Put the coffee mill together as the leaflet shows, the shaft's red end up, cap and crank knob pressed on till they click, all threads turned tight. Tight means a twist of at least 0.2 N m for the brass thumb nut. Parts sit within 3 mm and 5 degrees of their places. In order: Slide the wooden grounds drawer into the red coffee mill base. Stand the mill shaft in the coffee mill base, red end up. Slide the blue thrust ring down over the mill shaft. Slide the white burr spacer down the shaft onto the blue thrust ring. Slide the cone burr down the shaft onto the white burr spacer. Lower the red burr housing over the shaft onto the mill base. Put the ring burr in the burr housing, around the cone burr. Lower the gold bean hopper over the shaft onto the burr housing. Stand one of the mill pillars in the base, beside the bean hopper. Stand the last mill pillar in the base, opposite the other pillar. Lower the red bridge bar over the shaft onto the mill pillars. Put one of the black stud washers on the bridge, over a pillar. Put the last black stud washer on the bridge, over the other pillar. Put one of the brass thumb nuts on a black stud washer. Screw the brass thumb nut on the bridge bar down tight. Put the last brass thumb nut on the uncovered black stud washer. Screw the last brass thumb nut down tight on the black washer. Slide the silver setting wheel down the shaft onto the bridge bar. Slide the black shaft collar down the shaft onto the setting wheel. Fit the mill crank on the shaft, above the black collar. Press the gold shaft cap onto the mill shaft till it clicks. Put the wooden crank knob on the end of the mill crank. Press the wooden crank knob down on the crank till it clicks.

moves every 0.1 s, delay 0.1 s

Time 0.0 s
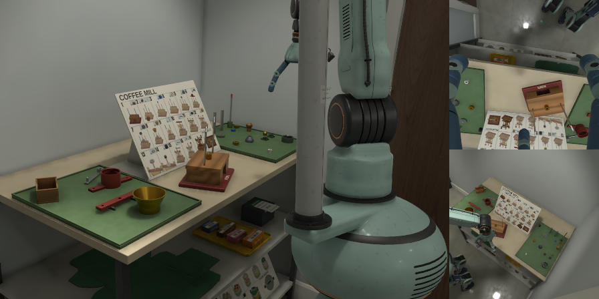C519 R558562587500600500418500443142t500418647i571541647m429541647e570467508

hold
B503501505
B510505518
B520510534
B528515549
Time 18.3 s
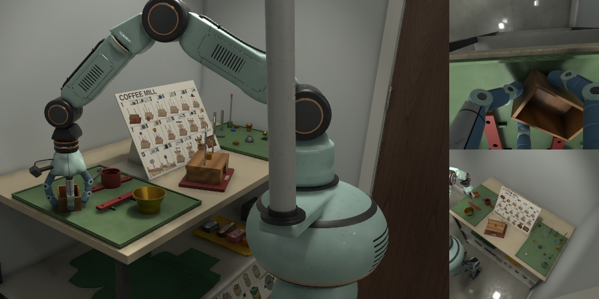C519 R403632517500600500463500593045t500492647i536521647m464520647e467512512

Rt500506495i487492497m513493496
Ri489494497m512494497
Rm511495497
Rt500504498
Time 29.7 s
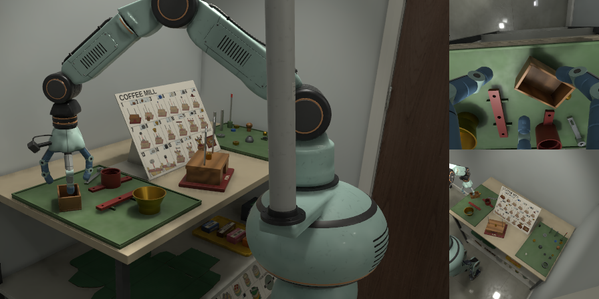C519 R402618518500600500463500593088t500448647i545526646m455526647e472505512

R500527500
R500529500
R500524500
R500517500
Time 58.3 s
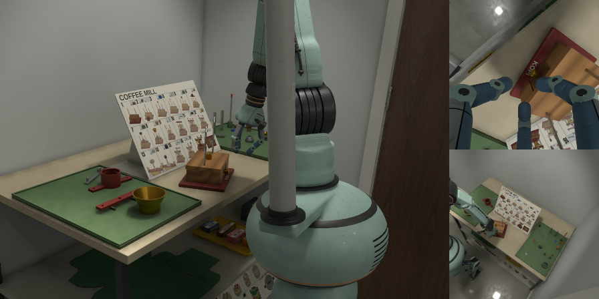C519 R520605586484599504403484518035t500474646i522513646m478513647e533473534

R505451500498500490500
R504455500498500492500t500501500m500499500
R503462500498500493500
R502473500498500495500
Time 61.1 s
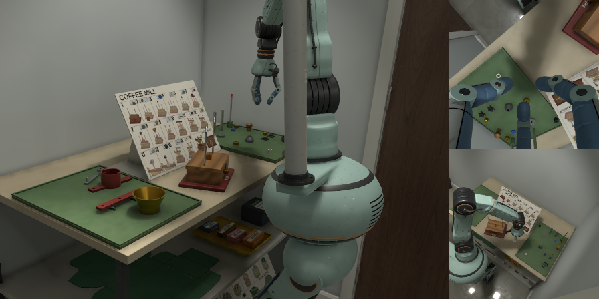C519 R538581640500600500402500519034t500475646i522513646m478512647e551467571

B512464500
B511466500
B510469500
B509472500
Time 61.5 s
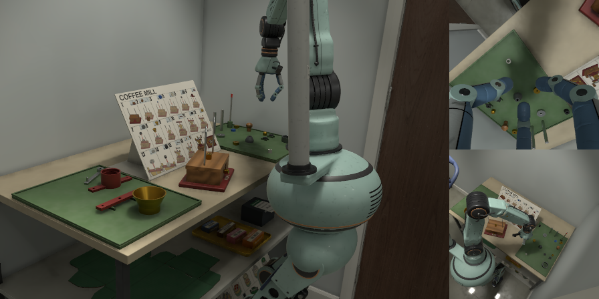C519 R543581655500600500402500519034t500475646i522513646m478512647e556467586

B509474499
B508476499
B507480500
B505483500
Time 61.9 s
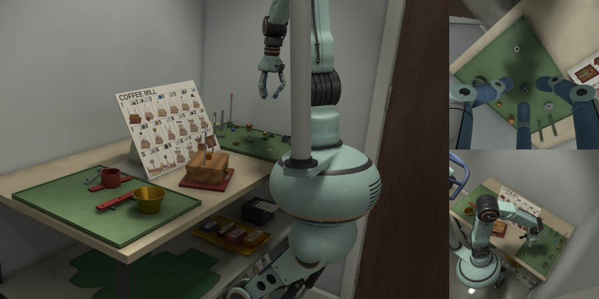C519 R546581666500600500402500519034t500475646i522513646m478512647e559467597

B504487500
B503490500
B502494500
hold
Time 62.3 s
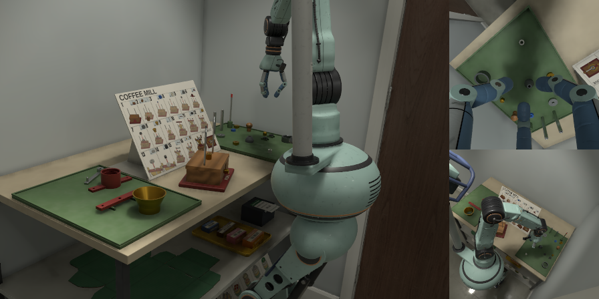C519 R548581670500600500402500519034t500475646i522513646m478512647e560467601

hold
hold
hold
hold
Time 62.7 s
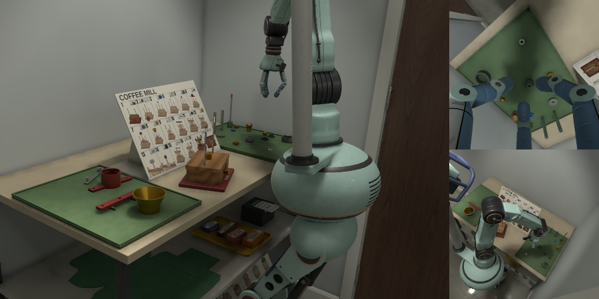C519 R547581670500600500402500519034t500475646i522513646m478512647e560467601

hold
hold
R498495505
R495490512
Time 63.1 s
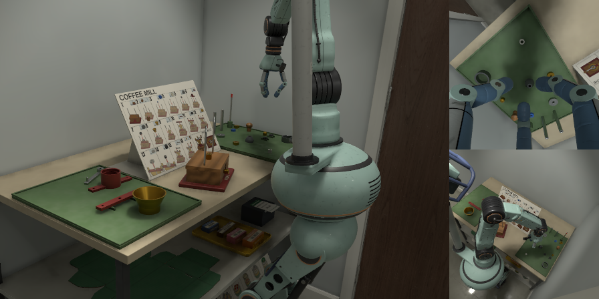C519 R547580671500600500402500519034t500475646i522513646m478512647e560467602

R489491523
R484494534
R482497541
R480500545
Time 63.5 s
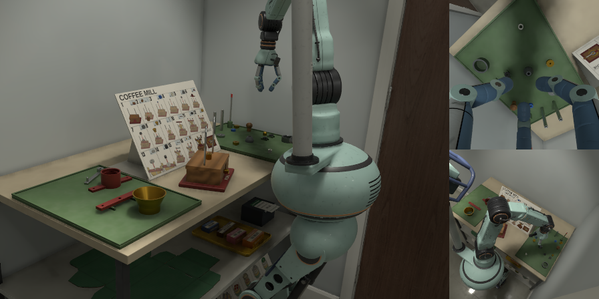C519 R541577684500600500402500519034t500475646i522513646m478512647e557470612

R479502546
R479502546
R479503546
R480504545
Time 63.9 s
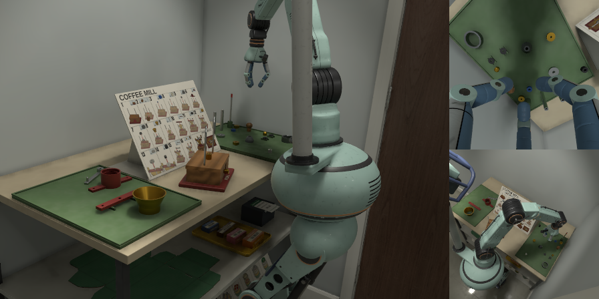C519 R532577705500600499402500519034t500475646i522513646m478512647e552479629

R480505546
R480505545
R479506545
R479507545
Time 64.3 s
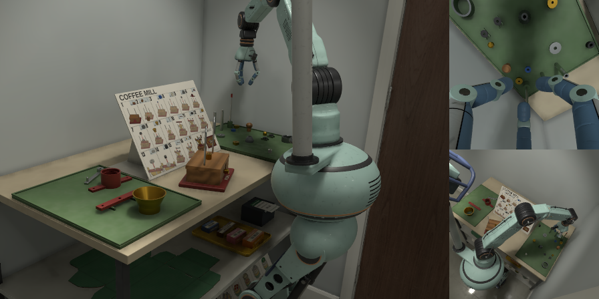C519 R522579727500600499402500519034t500475646i522513646m478512647e547493646

R480510545
R482512543
R485515536501500501500
R488517528
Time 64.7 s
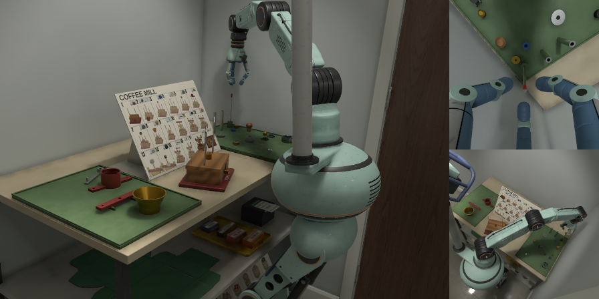C519 R515584743500600499402500519034t500475646i522513646m478512647e542516661

R493516516
R497514507
R499507502
R499502501
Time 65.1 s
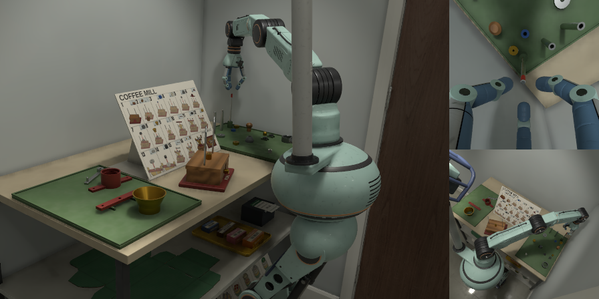C519 R513590747500600500402500519034t500475646i522513646m478512647e541525666

hold
hold
R501506500
R502514500
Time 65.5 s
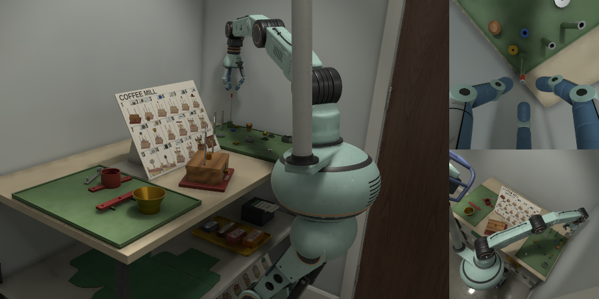C519 R513591748499600500402499519034t500475646i522513646m478512647e541525666

R502522500
R501528500
R500527500
R500523500
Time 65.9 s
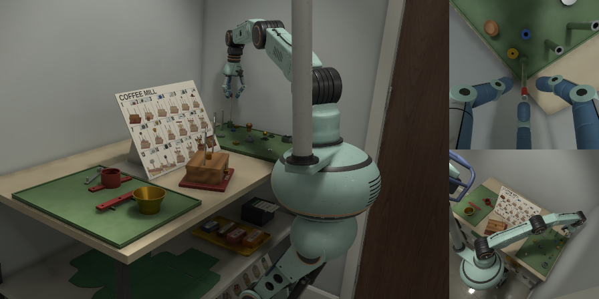C519 R513602748499600500402499519034t500475646i522513646m478512647e541527666

R500517500
R500511500
R500506500
hold
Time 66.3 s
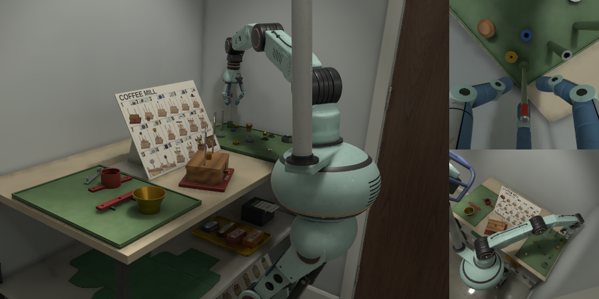C519 R513607748499600500402499519034t500475646i522513646m478512647e541529667

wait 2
Rt500505500i496498500m505498500
hold
Rt500505500i496498500m505497500
Rt500505500i496498500m505497500
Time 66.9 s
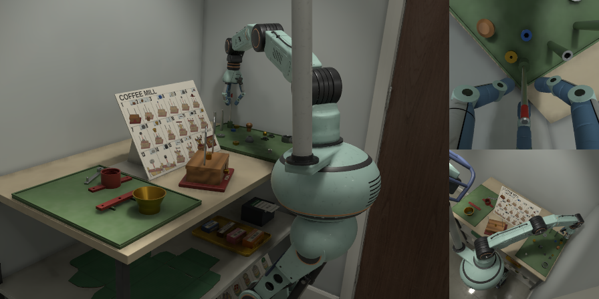C519 R513607748499600500402499519027t500480646i519511646m482511647e541529667

Rt500505500i496498500m505497500
Rt500505500i496497500m505497499
Rt500505500i496497500m505497499
Rt500505500i496497500m505497500
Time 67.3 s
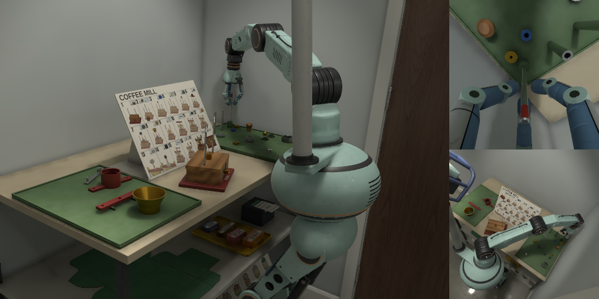C519 R513607748499600500402499519015t500486646i515509647m487507647e541529667

Rt500505500i496498500
Rt500505500i496498500m504498500
Rt500505500i496498500m505497500
Rt500501499i498499498m503498498
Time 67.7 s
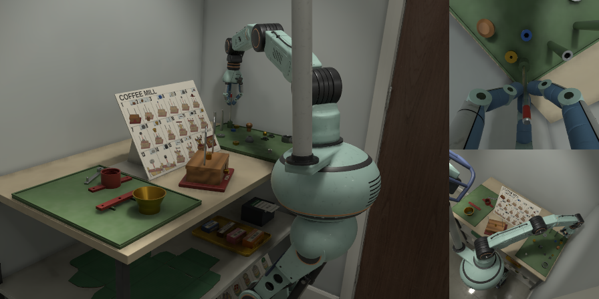C519 R513607748499600500402499519006t500491647i511506647m491505647e541529667

Rt500504497i493496496m507496495
Rt500508495i489493493m511493492
Rm510494494
Rt500506497i492495496m508496496
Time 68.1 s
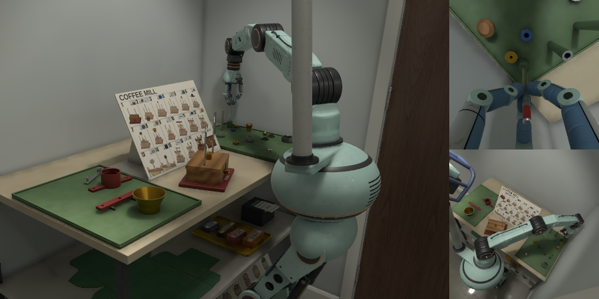C519 R513607748499600500402499519003t500492646i510506646m492504646e541529667

hold
Ri492495495
Ri491495495
R500495500
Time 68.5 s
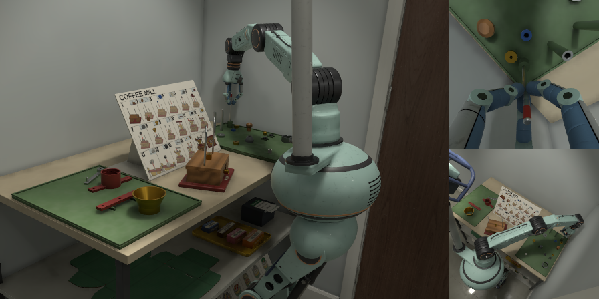C519 R513607748499600500402499519003t500492646i510506646m492504646e541529667

R500486500m509496495
R500478500t500507497
R500473499t500507496m510495494
R503475494i490494494
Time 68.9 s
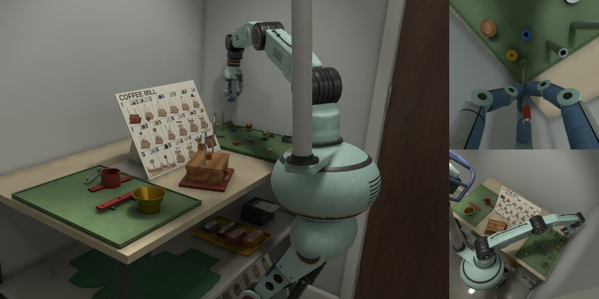C519 R513600748499600500402499519003t500492646i510506646m492504646e541526666

R509482485t500508496i489493494m511495494
R514486473t500508496i488493493m512494493
R518488461
R519488453
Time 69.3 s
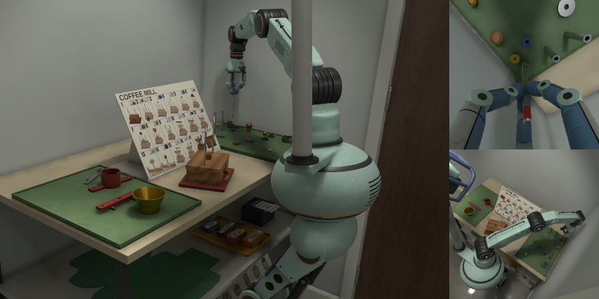C519 R518593739499600500402499519003t500492646i510506646m493504646e544506656

R517489450
R514491448
R511492448
R509492448499500500500
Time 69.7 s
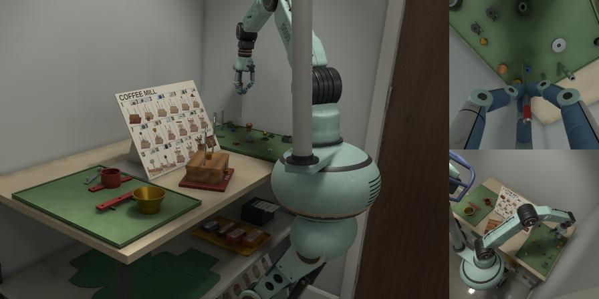C519 R525589717499600501402499519003t500492646i510506646m493504646e548487639

R507492448
R505493447
R503493447
R500493447
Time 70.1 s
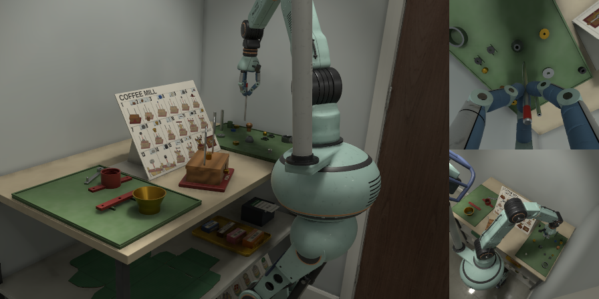C519 R528586693499600501402498519003t500492646i510506646m493504646e551475621

R498494446
R496494446
R494493447
R493494447
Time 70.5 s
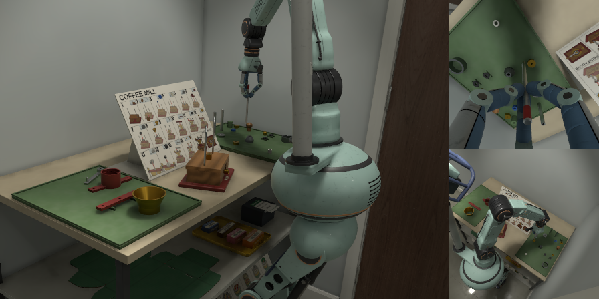C519 R527583669499600501402499519003t500492646i510506646m493504646e556468603

R491494448
R488494448499500501500
R486495447
R484495448
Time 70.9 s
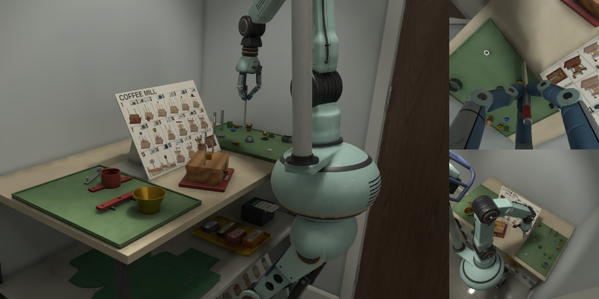C519 R523581646498600502402498519003t500492646i510506646m493504646e564465588

R482495450
R479496450i488492493m511495494
R477497450
R475498451
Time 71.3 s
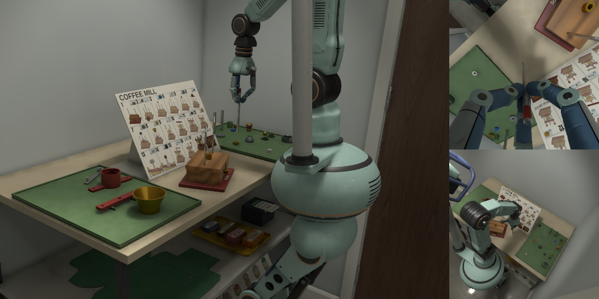C519 R515579624498600502402498519003t500492646i510505646m493504646e573465584

R473498453
R471500454498499501500
R469502456
R469505461
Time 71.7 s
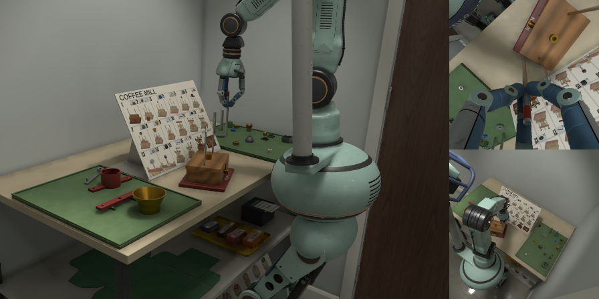C519 R503579603498600501402498519003t500492646i510505646m493504646e571465588

R473509470
R481512480
R490513490
R496510496
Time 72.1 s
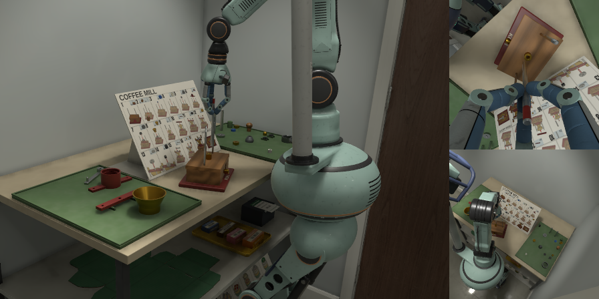C519 R494583592498600501402498519003t500492646i510505646m493504646e561466590

hold
R499501500
hold
hold
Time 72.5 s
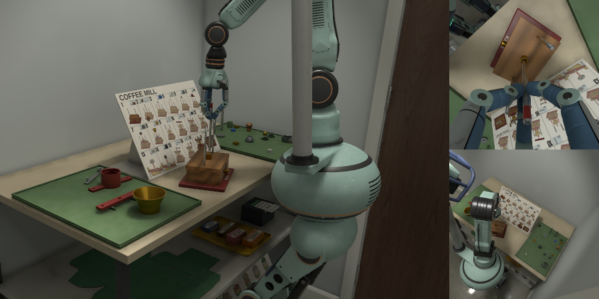C519 R493586592498600500402498519003t500492646i510505646m493504646e559466590

hold
R500502500
R499505500501500501500
R499506500
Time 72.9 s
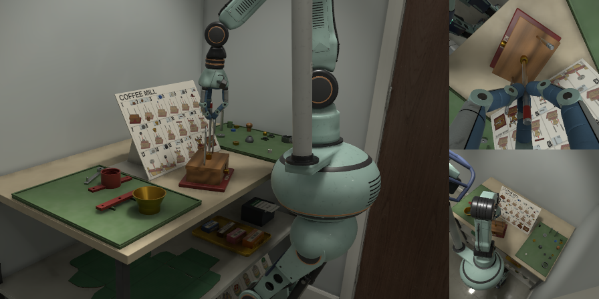C519 R493586592497600500402497519003t500492646i510505646m493504646e559466590

R499505500m512496493
R500505500
R500504500
hold
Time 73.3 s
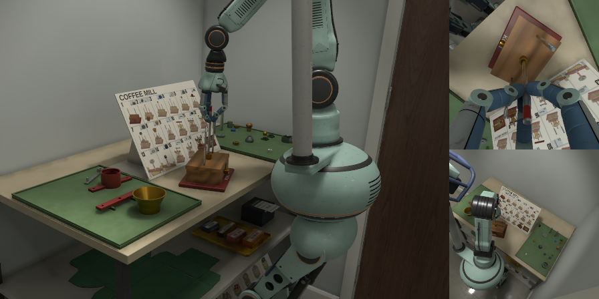C519 R493588592497600501402497519003t500492646i510505646m493504646e557466590

hold
R500499500
R500495500
R500493500
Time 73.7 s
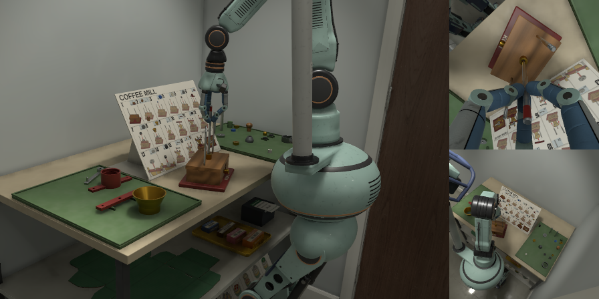C519 R493587592497600501402497519003t500492646i511505646m493504646e558466590

R500493501
Rt501508495i487493492m511496494
R500499500
hold
